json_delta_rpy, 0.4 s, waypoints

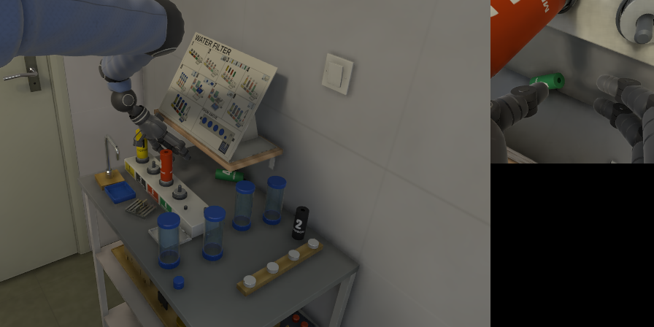R 956 -91 107, 39 -50 -77, 39 85 -36, 56, tips 0 -40 177, 15 38 178, -15 38 178. Base. Camera -124 -708 814, 81 28 -51, 37 -92 8

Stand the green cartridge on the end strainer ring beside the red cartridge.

{"arm": {"position": {"x": 72.5, "y": -47.7, "z": -44.4}, "rotation": {"roll": -21.2, "pitch": -10.4, "yaw": 10.2}, "grip": 0.37, "thumb": {"thumb_x": 0.0, "thumb_y": -0.2, "thumb_z": 0.0}, "index": {"index_x": 0.0, "index_y": 0.2, "index_z": 0.0}, "middle": {"middle_x": 0.0, "middle_y": 0.2, "middle_z": 0.0}}, "base": {"forward": 0.0, "left": -0.1, "turn_left": 0.0}}
